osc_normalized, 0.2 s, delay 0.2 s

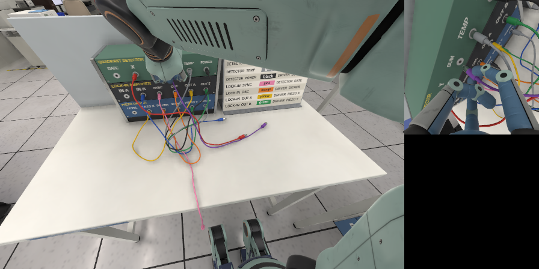R 529 231 1078, 71 -5 -71, -70 6 -71, 19, tips 0 28 101, 11 3 144, -11 8 146. Base. Head -9 49. Camera 96 199 1276, 65 -10 -75, -15 -99 0

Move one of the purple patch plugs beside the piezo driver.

[0.027, -0.002, -0.001, 0.000, 0.000, 0.000, 0.94, 0.000, 0.000, 0.000, 0.000, 0.000, 0.000, 0.000, 0.000, 0.000, 0.000, 0.000, 0.000, 0.000, 0.000]
